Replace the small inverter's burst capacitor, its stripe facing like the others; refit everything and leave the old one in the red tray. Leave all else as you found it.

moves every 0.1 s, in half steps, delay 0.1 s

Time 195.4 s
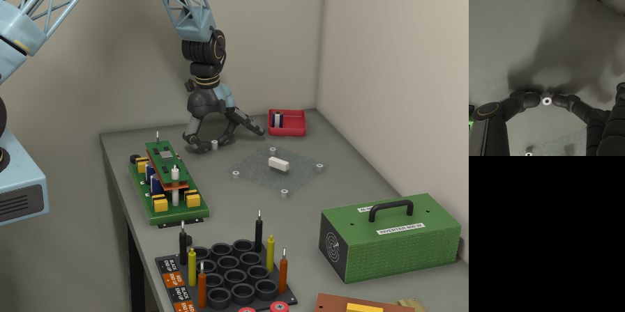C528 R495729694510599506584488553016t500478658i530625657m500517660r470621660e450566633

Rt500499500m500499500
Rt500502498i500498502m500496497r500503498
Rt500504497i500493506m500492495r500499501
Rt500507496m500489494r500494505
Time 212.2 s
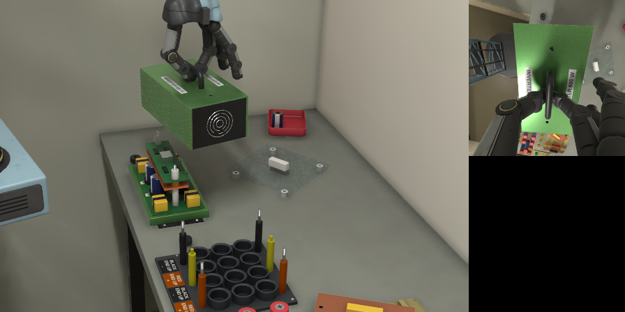C528 R478652632497600498590503542000t500494674i530595676m500504676r470595676e396524577

R430550534500528502500
R462578520500516502500
R489600506
R500610500
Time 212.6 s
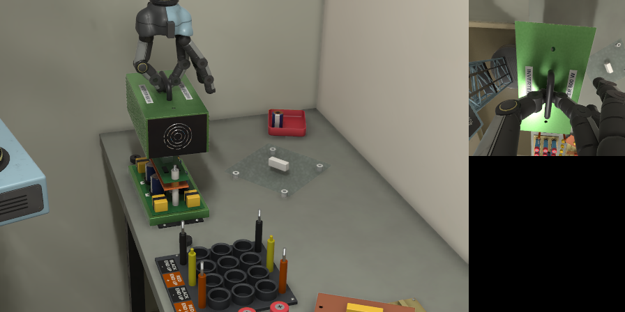C528 R468667637497600498595504530000t500494674i530595676m500504676r470595676e401525580

R500608498
R500596498
R500576500
R500554498
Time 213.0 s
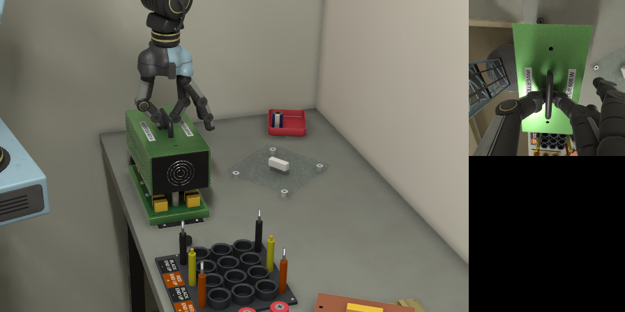C528 R468687637496600498595504530000t500494674i530595676m500504676r470595676e416529586

R502530500
R502510498
hold
hold
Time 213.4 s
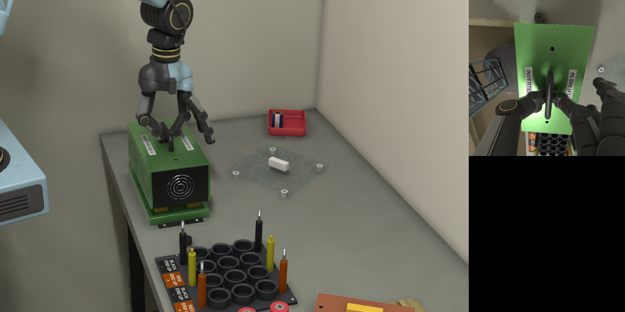C528 R468692637496600499595504530000t500494674i530595676m500504676r470595676e420530588

hold
hold
hold
hold
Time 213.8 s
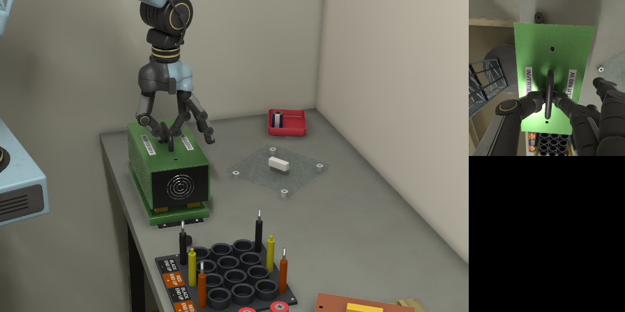C528 R468692637497600499595504530000t500494674i530595676m500504676r470595676e419530588

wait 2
R498498500
R498502500
R496506499
R498508498e514504498
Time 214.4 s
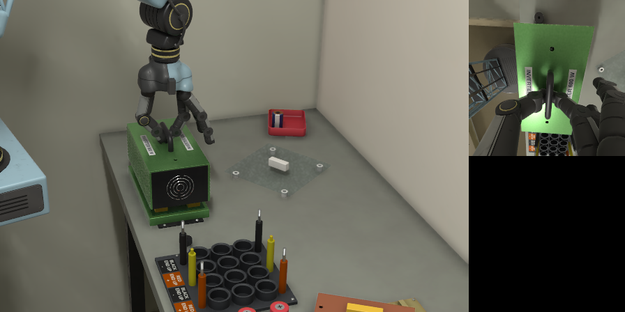C528 R468692637497600499595504530000t500494674i530595676m500504676r470595676e420530588

R498508500e512506500
R502508500
R500510500
R498508500
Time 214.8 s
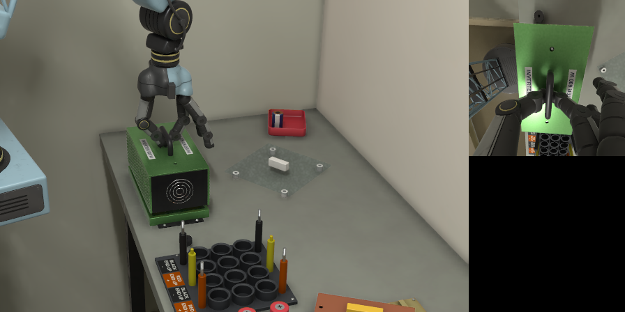C528 R468695637497600499595504530000t500494674i530595676m500504676r470595676e423532589

R500508500
R500508500
hold
R500500500
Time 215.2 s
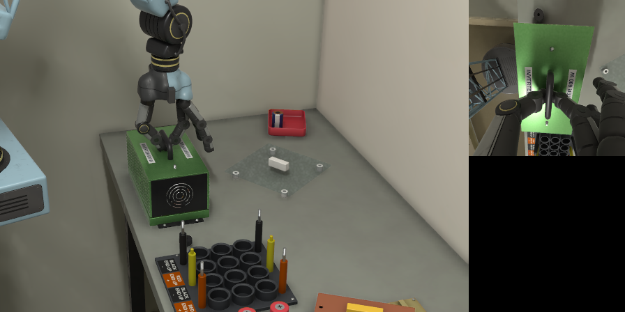C528 R468697637496600499595504530000t500494674i530595676m500504676r470595676e424532590

R500496500m500478488
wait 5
R500500500t500506498i500512494m500488494r500512494
Rt500498501i500517491m500501500r500517491
Rt500493502i500517490m500506502r500520488
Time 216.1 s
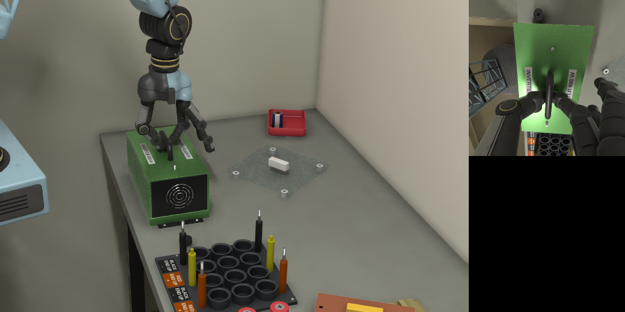C528 R468697637497600499595504530000t500493674i530604672m500505677r470604672e424532590

Rt500491501i500516489m500509501r500516489
Rt500489501i500513490m500511501r500513490
Rt500488501i500510492m500515501r500509493
Rt500485501i500506495m500518501
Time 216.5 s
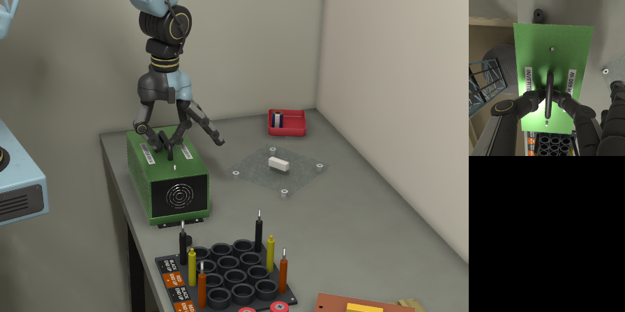C528 R468697637497600499595504530008t500483675i530621660m500514677r470622659e424532590

R500500498t500482501m500521501r500503498
Rt500480500i500502498m500523500
R500496500t500484500m500523500
R500484500t500493500m500519500r500502498
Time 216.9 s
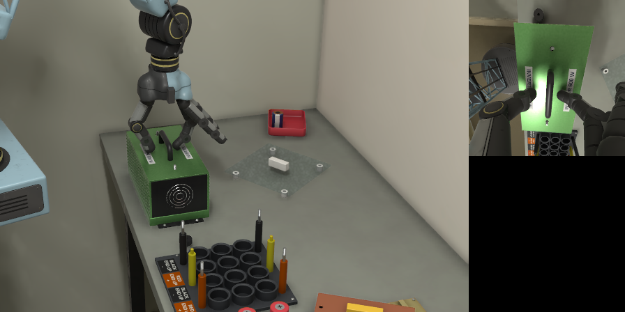C528 R467697637497600499595504530051t500463676i530624657m500537677r470623659e424532589

R500464500t500500499m500508500
R500434500t500503500m500494501
R500410500m500489501
R497400505
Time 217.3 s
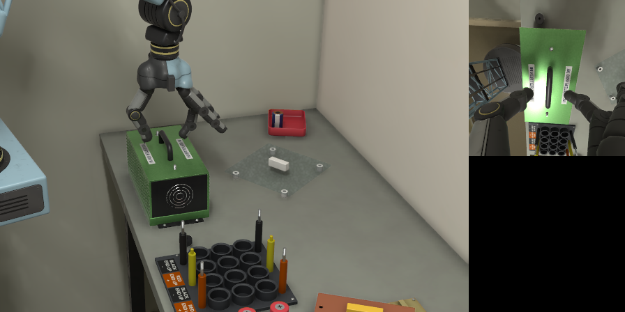C528 R468685637497600499595503530054t500463676i530624657m500540678r470623659e414528585

R492410513500498500500
R478446540500492500500m500498500
R463486568500486500500
R452524586500482500500
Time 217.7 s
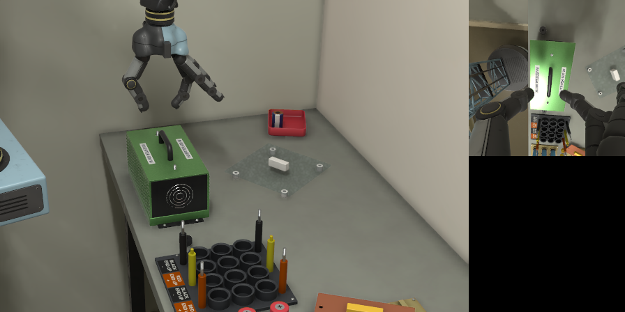C528 R465672642498600499594503533049t500463676i530624657m500535678r470623659e405525582

R449548592500482498500
R449562590502482498500
R450568588502482498500
R453576582504482497500
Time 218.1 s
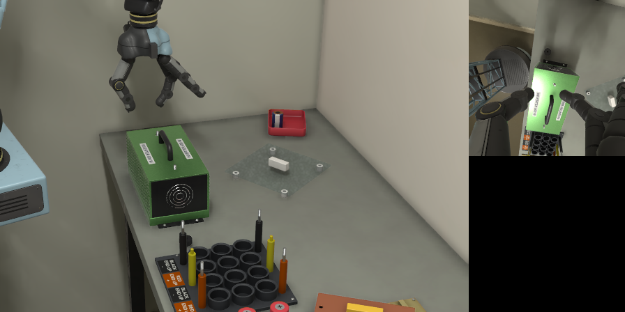C528 R454684662499600498589502546048t500463676i530624657m500535678r470623659e414530594

R458584573504484497500
R470596555502488500500
R481604535502494500500
R492604515
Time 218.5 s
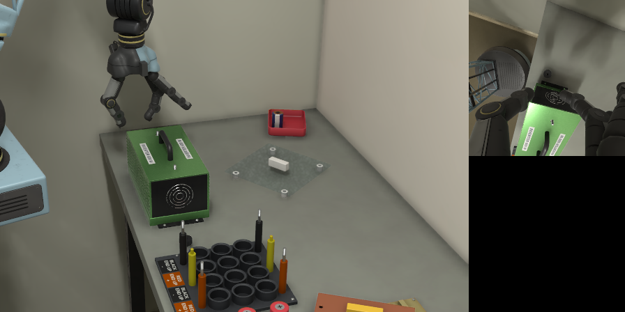C528 R447700673500600499584501554048t500463676i530624657m500535678r470623659e422536606

R496592503
R500570498
R502548498
R502524498
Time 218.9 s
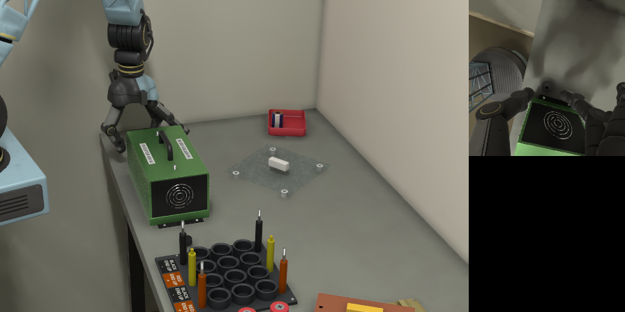C528 R446718675500600500584500554048t500463676i530624657m500535678r470623659e431546622

hold
hold
R500498500500498500500
hold
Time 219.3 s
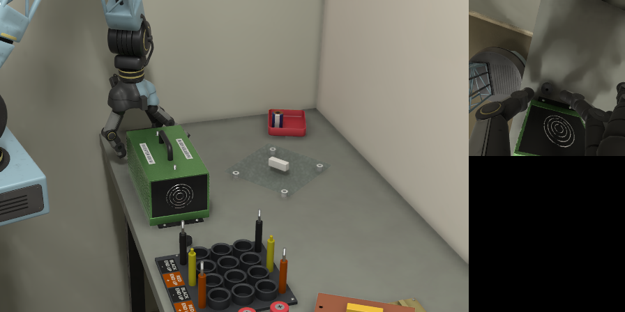C528 R447719675500600500584500554048t500463676i530624657m500535678r470623659e431547623

hold
hold
R500510500t500504500m500497500r500502498
R502520500t500507500m500493500
R502526500t500510500m500490500
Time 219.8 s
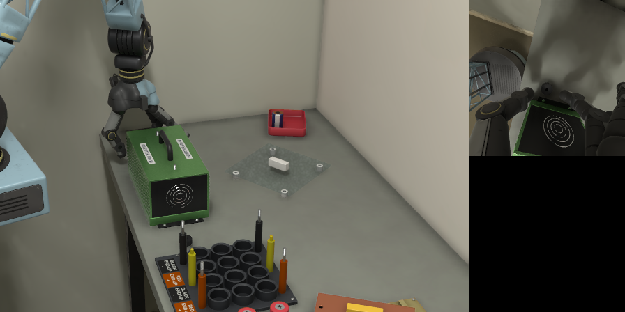C528 R447720675500600500584500554046t500465676i530624657m500534678r470623659e432548624

R502524500t500511500m500489500
R500520500t500512500m500489500
R500514500t500504500m500496500
R500506500t500503499i500498502m500495499r500501499
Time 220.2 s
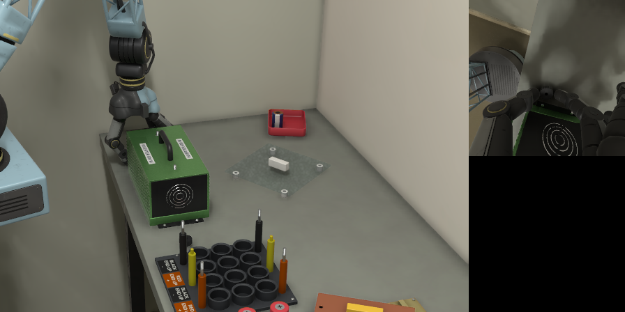C528 R447725675500600500584500554022t500476676i530624657m500522678r470622659e433550627

Rt500506497i500496504m500490496r500498502
Rt500509497i500493506m500485495r500494505
Ri500492506m500486495r500492507
Ri500492506r500491506
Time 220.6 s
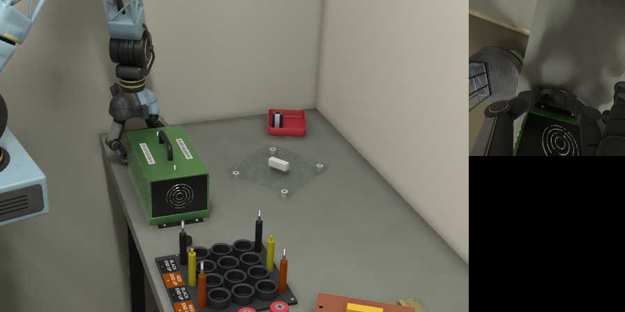C528 R447725675500600500584500554021t500477675i530621660m500521678r470619662e433550627

Ri500492506r500493505
Ri500492505r500493505
Ri500492505r500492505
Ri500492505r500495503
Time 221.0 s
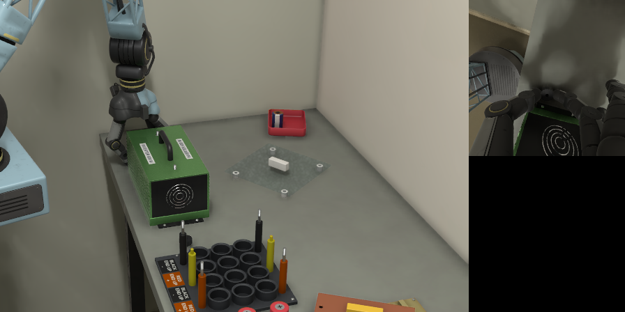C528 R447725675500600500584500554020t500477675i530609668m500521677r470609670e433550627

Ri500492505r500499500e506502497
R500500500i500492505r500498501
R502496500i500492504r500496502
R500484500
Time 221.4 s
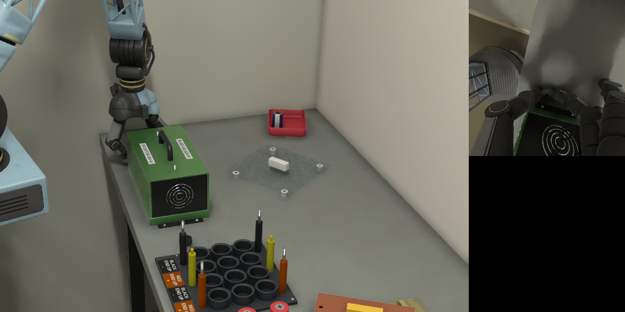C528 R447725675500600500584500554020t500477675i530600674m500521677r470604672e434550626

R500470500
R500446498i500497501r500497501
R502426498
R503408495500502500500r500497501
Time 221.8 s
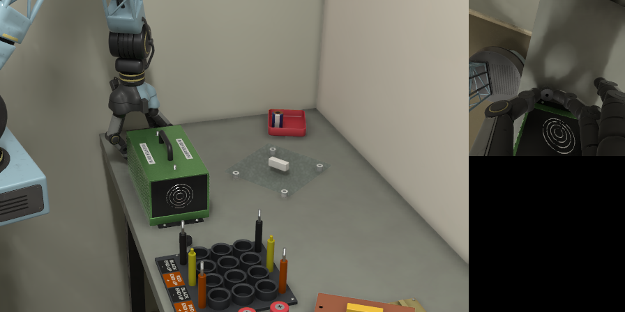C528 R447719675500600500584500554020t500477675i530596676m500521677r470600674e432547622

R509400491500506500500r500496502
R517400481500510500500
R528406470500514502500
R540422456500518502500
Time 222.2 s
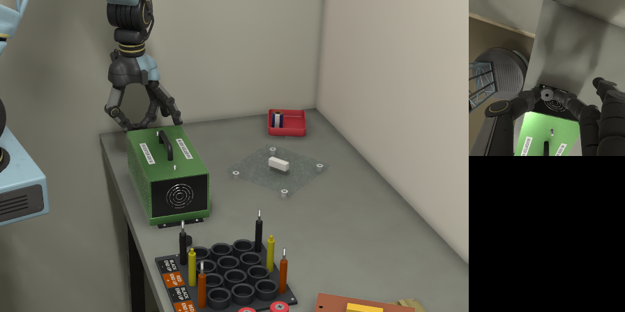C528 R449698672501600500586499550020t500477675i530594676m500521677r470595676e422535604

R551438446498524502500
R550456444498524500500
R545472451498522500500
R531490463500516500500
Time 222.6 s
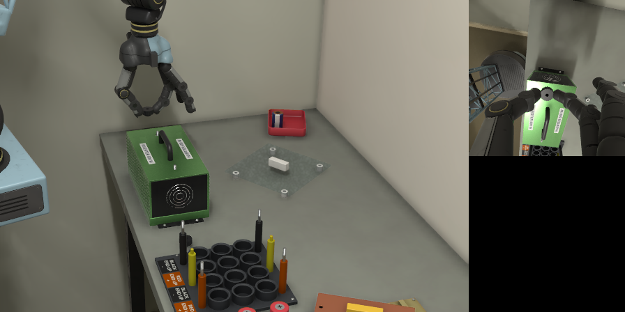C528 R458686662500600500593500537020t500477675i530594676m500521677r470595677e416531594

R523504476500510500500
R512508488
hold
hold
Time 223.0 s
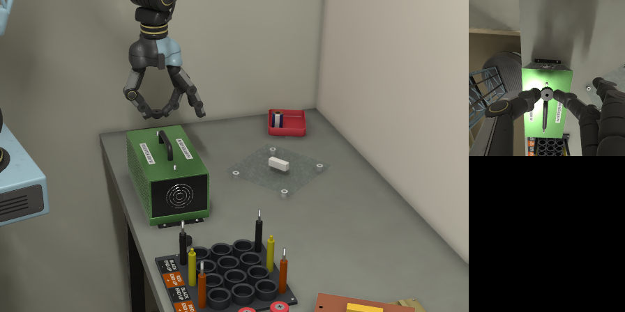C528 R463686657500600500595500531020t500477675i530594676m500521677r470595677e417531593

R498498500
hold
hold
R500500500500502500500
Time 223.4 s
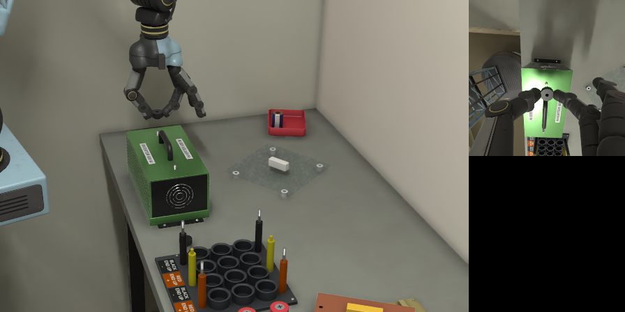C528 R462686657500600500595500531020t500477675i530594676m500521677r470595677e417531593

hold
hold
hold
R500504500
R500510500
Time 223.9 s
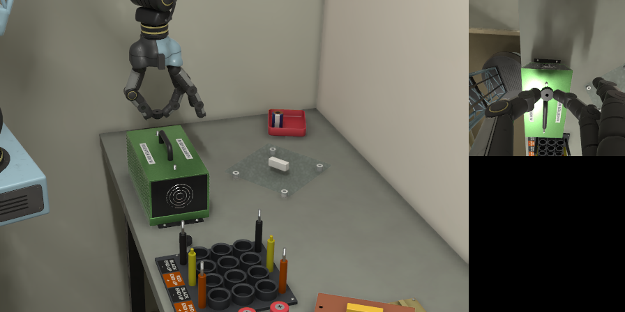C528 R462686657500600500595500530020t500477675i530594676m500521677r470595677e417531593

R500512500
R500512500
R500512498
R500512498
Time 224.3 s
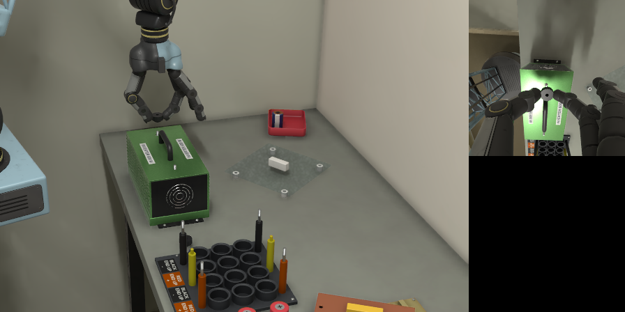C528 R462689657500600500595500530020t500477675i530594676m500521677r470595677e419531595

R500512500
R500512500
R500512500
R500512500
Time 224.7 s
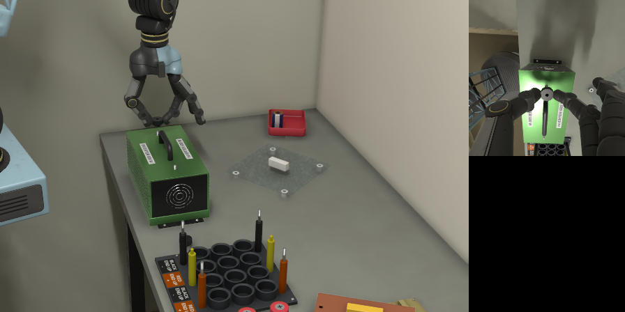C528 R462691657500600500595500530020t500477675i530594676m500521677r470595677e420532596

R500510500
R500510498
R500512498
R500512500
